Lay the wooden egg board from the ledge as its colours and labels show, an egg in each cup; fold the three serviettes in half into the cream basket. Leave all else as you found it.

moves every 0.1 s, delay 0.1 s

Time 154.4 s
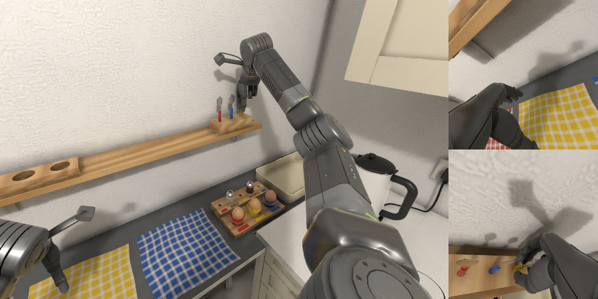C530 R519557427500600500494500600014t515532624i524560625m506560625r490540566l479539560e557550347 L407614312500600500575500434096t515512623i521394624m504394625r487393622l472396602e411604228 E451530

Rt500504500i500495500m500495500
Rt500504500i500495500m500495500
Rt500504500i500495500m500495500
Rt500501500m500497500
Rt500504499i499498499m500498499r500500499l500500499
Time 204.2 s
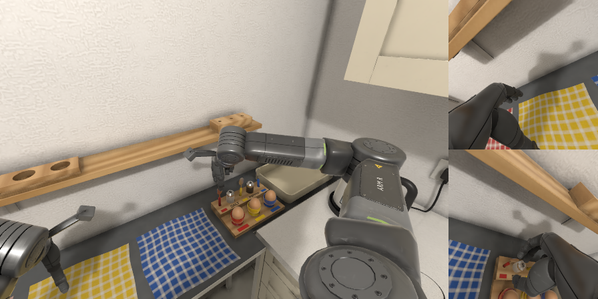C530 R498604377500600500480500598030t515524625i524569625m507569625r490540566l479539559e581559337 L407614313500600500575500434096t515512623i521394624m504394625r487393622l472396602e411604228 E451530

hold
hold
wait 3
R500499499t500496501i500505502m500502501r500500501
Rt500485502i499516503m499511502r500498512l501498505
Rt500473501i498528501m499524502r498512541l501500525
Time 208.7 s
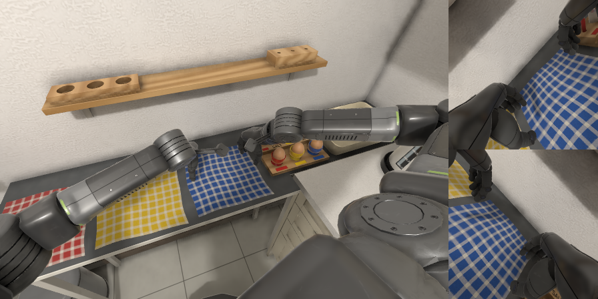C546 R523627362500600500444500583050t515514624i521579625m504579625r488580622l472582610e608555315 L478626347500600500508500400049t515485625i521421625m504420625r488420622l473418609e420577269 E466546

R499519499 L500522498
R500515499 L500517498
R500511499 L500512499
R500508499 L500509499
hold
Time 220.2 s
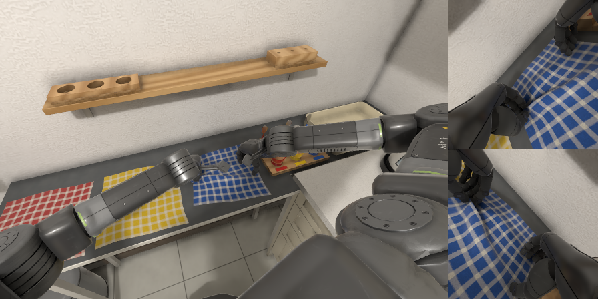C546 R523637363501600501444500583053t515512625i521579626m504581626r487579621l472581610e605559318 L479637348500600501507501400000t517448619i521435625m504442625r487442622l473440609e422583268 E466546

Rt501500500i500495500m500494500r500495500l500496500
Ri500495500r500495500l500496500
Ri500494500m500499500r500495500l500496500
Rt501501500i500494500r500495500l500496500
Ri500493500r500495500l500496500
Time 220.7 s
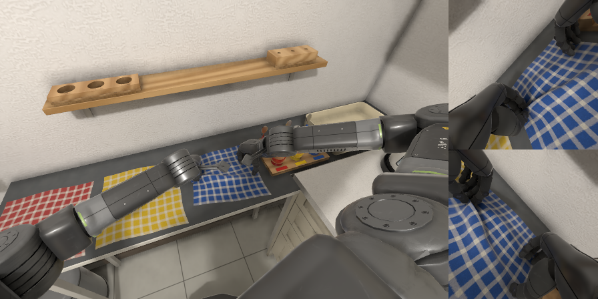C546 R523637363500600501444499583050t514511625i521573626m504579626r487571621l472575610e605559317 L479637347500600501507501400000t517448619i521435625m504442625r487442622l473440609e422583268 E466546

Rt501504499i500497499m500499499r500499500
Rt502518498i500489498m500494499r500499500l500497500
Rt502531494i500482495m500490498
Rt503536490i499478494m500489498r500498500l501497500
R501503498t502527491i499480494m500489498r500495500l501494500
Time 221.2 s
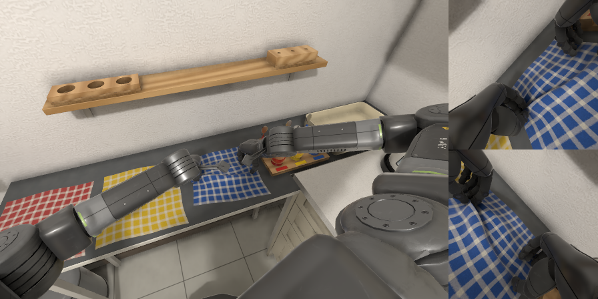C546 R523638362500600501444499583017t516534621i521562624m504571624r487568621l472570610e605559317 L479637347500600501507501400000t517448619i521435625m504442625r487442622l473440609e422583268 E466546

R501502499i500488497m501489499r500492500l500492500
Rt501510497i500488497m501490499r500492500l500493500
R500499499500500500500t499485507i500506503m500505502r500498500l500497500 L500499499
Rt499489506i500502503r500495500l500494500
Rt499493504i500501502r500495500l500494500
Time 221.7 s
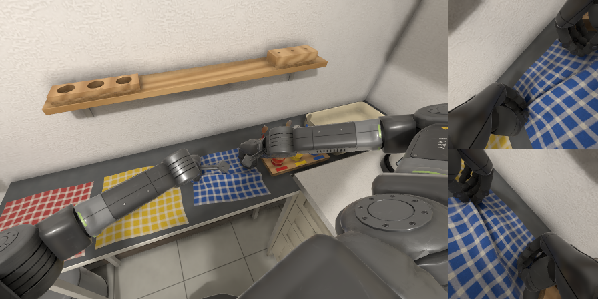C546 R523638362500600501444499583005t516539622i521554624m504564624r487560622l472561610e605559317 L479637347500600501507501400000t517448619i521435625m504442625r487442622l473440609e422583268 E466546

Rt499500502i500499501r500495500l500494500
Rt499501501i500497501r500495500l500494499
R500501499t500492501i500504501m500494501r500505500l499500500
R500501499499500499500t500484500i500518500m500499500r500515500l499515500
R500501499497500499500t500476499i500525499m500506500r500521500l501522500
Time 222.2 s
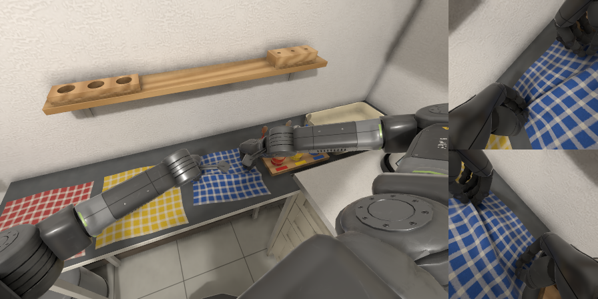C546 R523637363500600501444499583009t515536624i521553626m504567626r487557622l471555609e605559318 L479637347500600501507501400000t517448619i521435625m504442625r487442622l473440609e422583268 E466546

Rt500472499i500531497m500515500r500520500l501523500 L499499499
R500501499499499499500t500477498i500530496m500518500r500514500
Rt500493500i500519498m500517500l501509499
Rt500502501i500499502m500514501
Rt500508501i500489503m500500501r500497500l500499500
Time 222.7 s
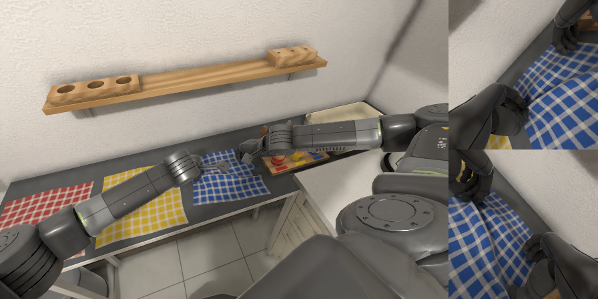C546 R523637362501600499443502582064t515508623i521592622m504581624r487581622l472582609e605559318 L479637347500600501507501400000t517448619i521435625m504442625r487442622l473440609e422583268 E466546

Rt501521499i500482502m500492501r500495500l500495500
R500500499t502532494i500478499m500488499r500495500
Ri500481498m500487498r500494500l500494500
R501501498t499484502i500504501m500507501r500505500l500505500
Ri501514502m500511502l500505500
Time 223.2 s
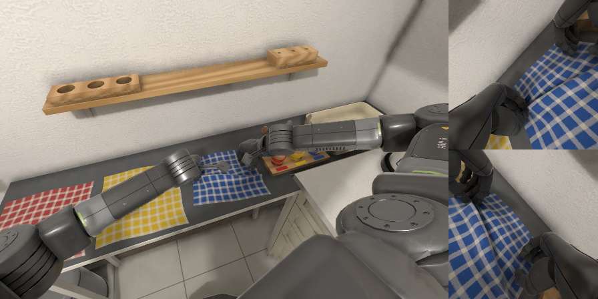C546 R523637362501600499443502582015t517539620i521568624m504570623r487575622l472577609e605559317 L479637347500600501507501400000t517448619i521435625m504442625r487442622l473440609e422583268 E466546

Ri501517501l500506500
Ri501517501m500506501
Ri500513500
Ri500511500m500504501
R499500500
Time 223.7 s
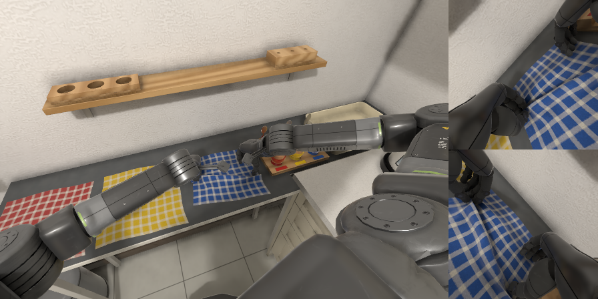C546 R523637362501600499443502582054t515513624i521582625m504581625r487582622l472584609e605559318 L479637348500600501507501400000t517448619i521435625m504442625r487442622l473440609e422583268 E466546

R499500500
Ri501500500
Ri500493500
Ri500492500
Rm499504501
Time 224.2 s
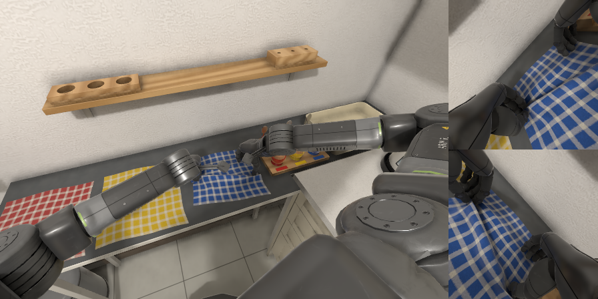C546 R523637362501600499443502582057t515512624i522587625m504580625r487582622l472584609e605559318 L479637347500600501507501400000t517448619i521435625m504442625r487442622l473440609e422583268 E466546

Ri500497500
hold
Ri500498500m500505501
hold
R499500501
R499501502i499498500
R498501503
R498501504500501500500
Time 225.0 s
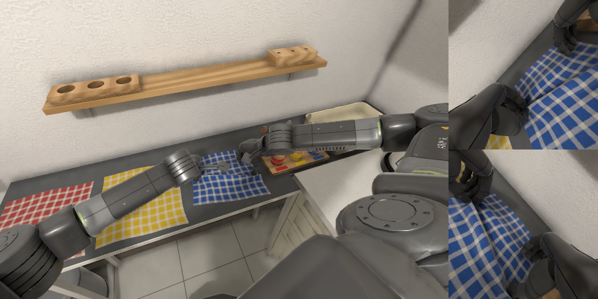C546 R523637363501600499443502582053t515512624i521580625m504581625r487582622l472584609e605559318 L479637347500600501507501400000t517448619i521435625m504442625r487442622l473440609e422583268 E466546

R499500505
R499501505i500502500m500506501
R498501505500500500500
R498500505i500503500
R498500505
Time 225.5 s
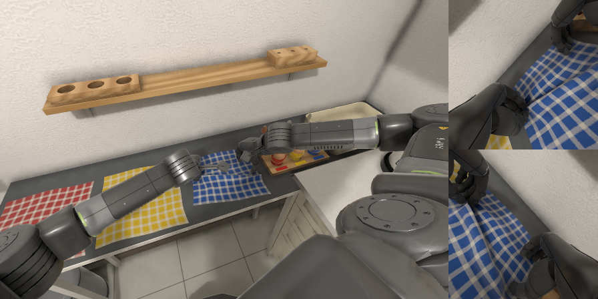C546 R522637365501600499444501583053t515512624i521579625m504581625r487582622l472584609e604560319 L479637348500600501507501400000t517448619i521435625m504442625r487442622l473440609e422583268 E466546

R498500505500500500500i500503501
R498501505
R498501505
R498500505500500500500m499505501
R498500505
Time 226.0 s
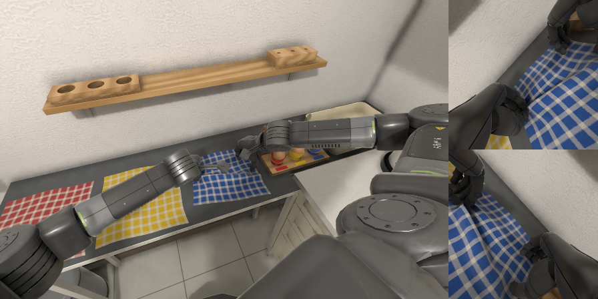C546 R522637367501600499443501583054t515512624i521579626m504582625r487582622l472584609e603560320 L479637348500600501507501400000t517448619i521435625m504442625r487442622l473440609e422583268 E466546

R498501504i501503500m499504501
Ri500500499m500503501
Ri500499499m500501501
hold
Rm500499500
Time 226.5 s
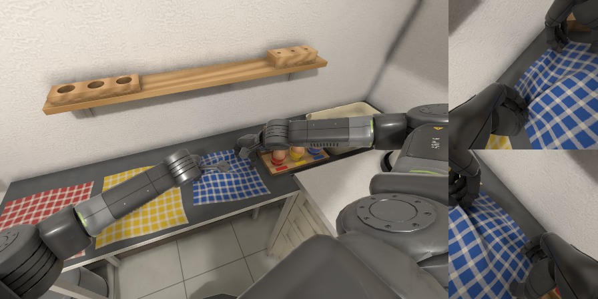C546 R521637368500600500444500583056t515512624i521582625m503584626r487581622l472584609e603561320 L479637347500600501507501400000t517448619i521435625m504442625r487442622l473440609e422583268 E466546

Rm501499500r500502500
Rm501498500
Rr501502500
R499499499500500500500t500502500i500498501m500497500r500498500l500498500
Rt500504500i500496500m500494499r500497500l500497500
R500498498t500502500i500499500m500499499r500495500l500495500
R500496497499501500500t501513498i500493499m500497499r500495500l500495500
R501495495t500502500i500498500m500499500r500498500l500498500
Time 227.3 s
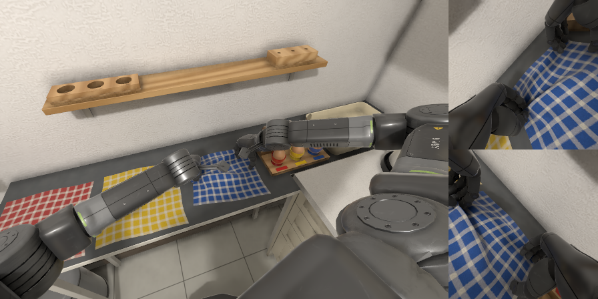C546 R521637368500600500444500583050t515515624i521579625m504580625r488578622l472579609e603560319 L479637347500600501507501400000t517448619i521435625m504442625r487442622l473440609e422583268 E466546

R501496493500501501500t500510499i500494500m500495500r500496500l500497500
R502497492501501501500t499495500i500502500m500499500r500502500l500503500
R502498492501502500500t500495500
R502499492500502500500
R501502493
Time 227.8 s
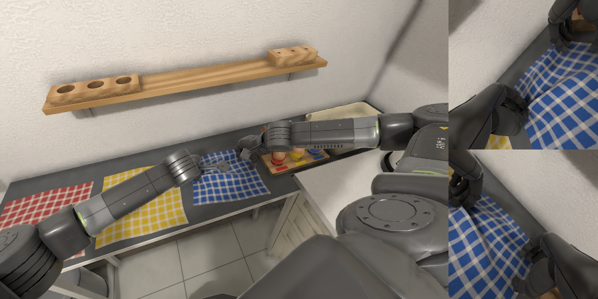C546 R522636365500600500446500584045t515518624i521577625m504578625r488578622l472580609e605559318 L479637347500600501507501400000t517448619i521435625m504442625r487442622l473440609e422583268 E466546

R501504496
R500503498
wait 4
R499499499
R498499499m500500501
Rt500499501
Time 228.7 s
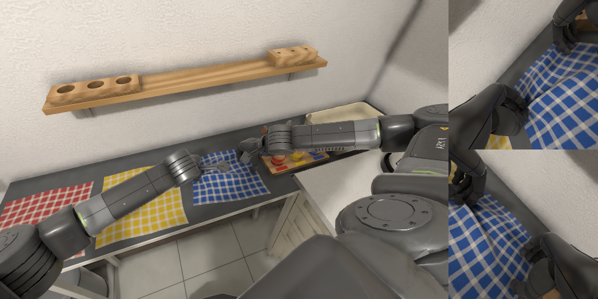C546 R522637364499600500446500584046t515516624i521577625m504578625r488578622l472581609e605559318 L479637347500600501507501400000t517448619i521435625m504442625r487442622l473440609e422583268 E466546

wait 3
R499501498
R499502499t500500499m500501500
hold
R500502499
R500502498
hold
R500503498m501502500
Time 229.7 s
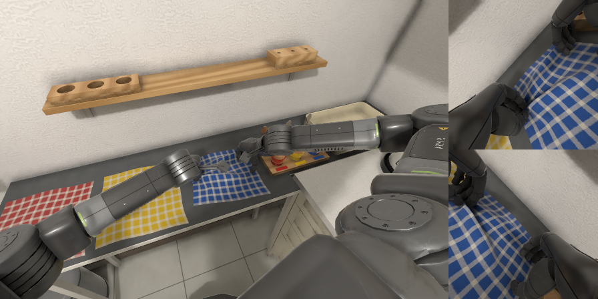C546 R522637364499600500446499584047t515516624i521577625m504578625r488578622l472581609e604560318 L479637347500600501507501400000t517448619i521435625m504442625r487442622l473440609e422583268 E466546

Rm501502501
Rt501501501
hold
R499503499500500500500
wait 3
Rt501505500i500496500m500495500r500495500l500496500
hold
Ri500496500m500495500r500495500l501495500
Rt500501500i500496501m500494500r500496500l501495500
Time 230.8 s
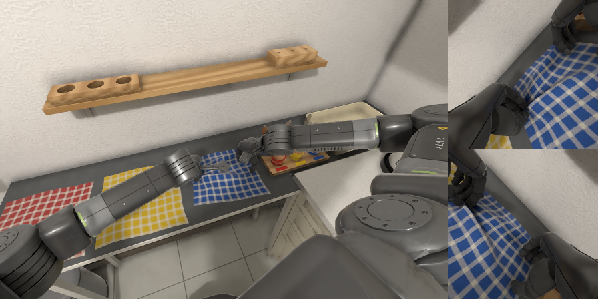C546 R522637364499600500446499584045t514515625i521574625m504576626r488574622l472577609e604560318 L479637347500600501507501400000t517448619i521435625m504442625r487442622l473440609e422583268 E466546

Rt501513498i500495499m500497499r500496500l500495500
Rt503527494i500489498m500493498r500497500l500496500
Rt504540488i500484495m500489497r500497500
R500503500t504536488i500486496m500490497r500497500l500497500
Rt501514495m500491499r500494500l500494500
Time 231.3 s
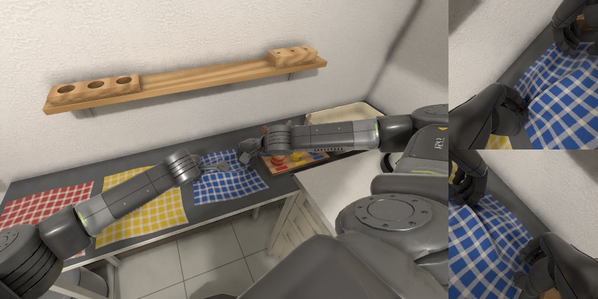C546 R522638364499600500446499584003t517545618i521559622m504568623r488568622l473571609e604560318 L479637347500600501507501400000t517448619i521435625m504442625r487442622l473440609e422583268 E466546

Rt500498502i500497500m500495500r500494500l500493500
Rt499493504i500499501m500499501r500494500l500494500
Rt499491505m500499501r500495500l500496500
Rt499491504i500501501l500497500
Rt499493502m500500501r500497500l500497500
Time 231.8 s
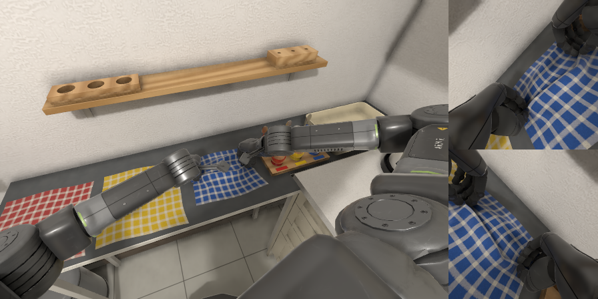C546 R522638364499600500446499584005t516540621i521558623m504562623r488560622l472562609e604560318 L479637347500600501507501400000t517448619i521435625m504442625r487442622l473440609e422583268 E466546

Rt499495501i500502501
Rt500497501i500501501m500499501
Rt501508498i500496499m500497500
Rt502520492i499490496m500493498
Rt503526488i499486495m500491497r500499500l500499500
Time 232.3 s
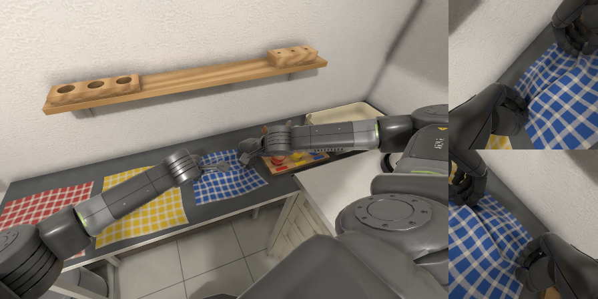C546 R522638364499600501446499584001t516543621i521556623m504560624r488557622l472559609e604560318 L479637347500600501507501400000t517448619i521435625m504442625r487442622l473440609e422583268 E466546

hold
Ri499486495m501494498r500498500l500498500
Ri499484494m501494499r500497500l500497500
Rt503513493m500495499r500497500
Rt503514493i500485494r500497500l501497500
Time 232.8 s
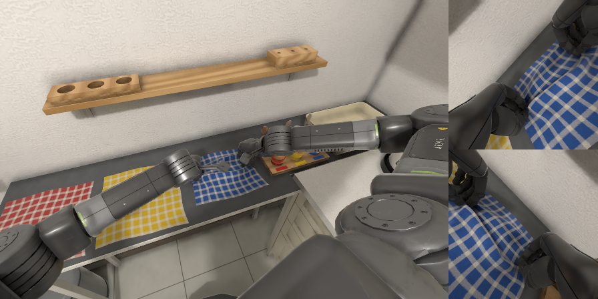C546 R522638364499600500446499584000t516551617i520555624m504553623r488554622l472556609e605560318 L479637347500600501507501400000t517448619i521435625m504442625r487442622l473440609e422583268 E466546

Rt499489507i501500502m500501503r500496500l501495500
Ri500499501m500500503r500495500l500494500
Rt500492506i500497501m500498502r500495500l500495500
R499499500500500500500t501498503i500495500m500496500
Rt501502501i500495500m500495500
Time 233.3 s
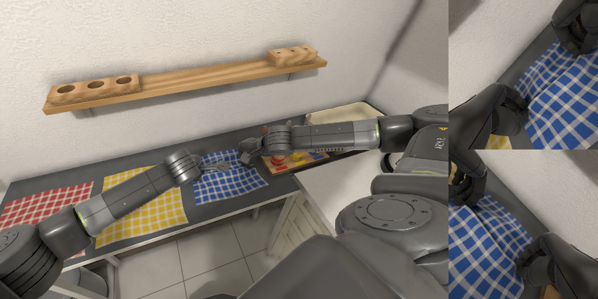C546 R522637364499600501446499584000t514543624i521553626m504551626r488548622l472549610e605560318 L479637347500600501507501400000t517448619i521435625m504442625r487442622l473440609e422583268 E466546

Rt501504500i500493498
Rt502513495i499491497m500496498
Rt503526488i498485493m501492495
Rt505535481i497480490m501490494
hold
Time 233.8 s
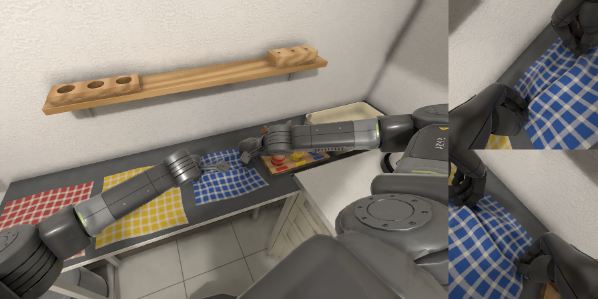C546 R522637364499600500446499584000t513548623i521551626m503549625r488547622l472549610e605560318 L479637347500600501507501400000t517448619i521435625m504442625r487442622l473440609e422583268 E466546

hold
R500498498m503491495 L499498499
R500496498t506527484 L499496499
R500494499 L499494499
R499492500 L500492499
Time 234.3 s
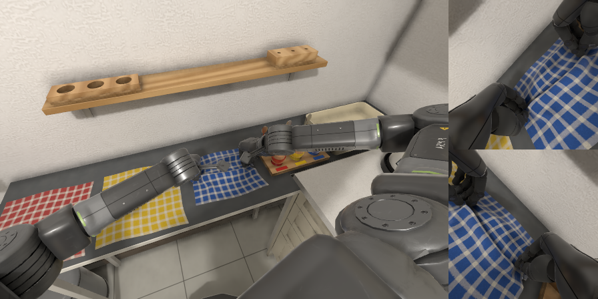C546 R522636364499600500446499584000t514551622i523550625m504550625r488547622l472549610e605559318 L479636347500600501507501400000t517448619i521435625m504442625r487442622l473440609e422583268 E466546

R499491500 L500491499
R500489500500499499500 L500489499
R500488500 L499488499
R500488500 L499488500
R499489499t502500499i498496498m500498498r500504500l500504500 L499489500
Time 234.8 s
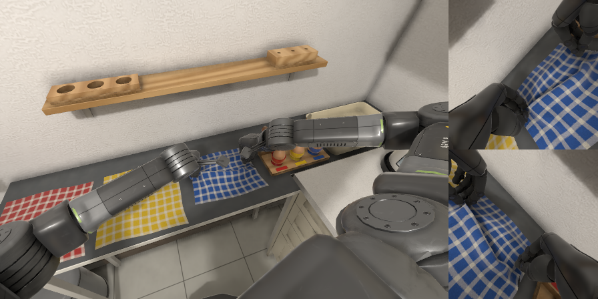C546 R522632364500600500446500584000t514551622i523550625m504550625r488547622l472549610e606558317 L479632348500600501507501400000t517448619i521435625m504442625r487442622l473440609e421581268 E466546

R500489499t500497499i499498499m499500499 L500489499
R500489499i500498500m499500500 L499489499
R500489500500499499500 L499489499
R499491500t500497500i500498500m499501501 L499490499
R499493500 L499493499
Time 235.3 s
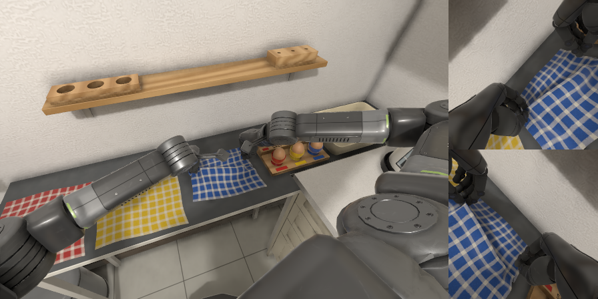C546 R522627365500600500445500583000t514548621i523551626m503549625r488551622l472553610e606556317 L479627348500600501507501400000t517448619i521435625m504442625r487442622l473440609e421578269 E466546

Rt499497500i500499500 L499496499
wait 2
Rm500502501
hold
R500499498t499495501i500503501m499505502r500502500l500502500
R499499497t498483503i502514503m498515503r499513501l499508501
R499499495500499500500t499470502i501526502m498526502r499524501l500519501
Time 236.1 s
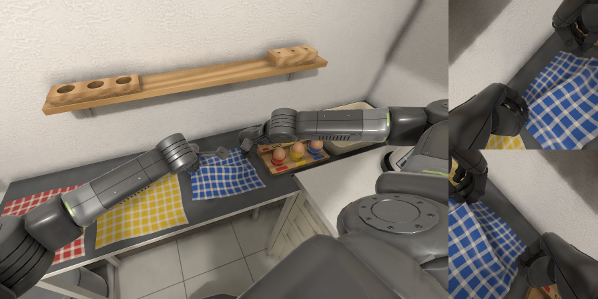C546 R522626365500600500445500583000t514546621i524551626m503550625r488552622l472553610e606556316 L479626348500600501507501400000t517448619i521435625m504442625r487442622l473440609e421578269 E466546

R498500494500498500500t500471501i501525501m500527501r500525500l500524500
R499500494500497500500t501482500i499518499m501517499r501515499l500515499
R499500494500497500500i498507498m502507498r501506499l501510499
R499500493500497500500t501498500i497501498l501505499
R498501493m501500499
